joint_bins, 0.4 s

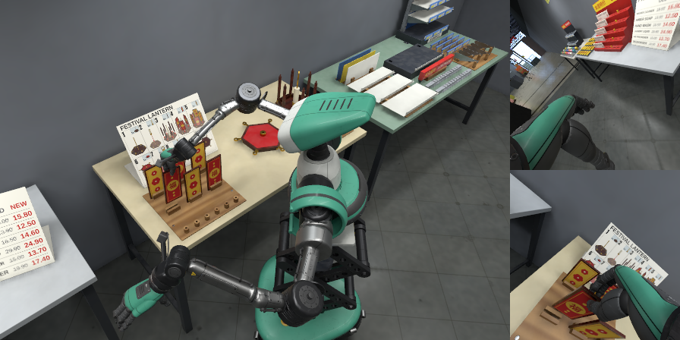R joints 117 17 -109 83 70 -90 106, 610 -78 209, 4 -4 -100, 75 -66 6, 2, tips 15 37 124, 24 54 125, 6 54 125, -10 42 56, -22 41 51. L joints 95 87 -61 91 72 -82 28, 494 554 330, 1 0 -100, -89 -45 -1, 96, tips 15 12 123, 21 -106 124, 4 -106 125, -13 -107 122, -28 -104 102. Torso joints 220. Base. Camera 176 1015 1323, 6 -72 -69, -99 -11 3

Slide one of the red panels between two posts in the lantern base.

149 190 116 192 122 133 122 0 128 128 128 128 128 128 128 128 128 128 129 127 128 128 128 128 128 128 128 128 128 128 255 128 128 128 128 128 128 128 128 128 128 128 128 128 128 128 128 128 128 128
